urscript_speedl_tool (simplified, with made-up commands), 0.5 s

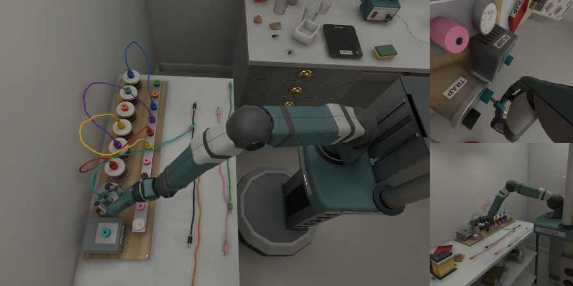R -327 858 217, -87 26 41, -42 2 -91, 2, tips 19 34 106, 19 57 108, 6 45 62. Base. Camera 994, 5 90 44, 100 -6 0

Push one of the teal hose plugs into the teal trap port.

speedl(in_tool([0.019, 0.000, -0.015, -0.02, 0.00, 0.00]), a=5)
rq_move(255)
set_thumb([0.001, 0.006, -0.003])
set_index([0.001, -0.005, -0.003])
set_middle([0.000, 0.000, 0.002])
set_base([0.000, 0.000, 0.000])
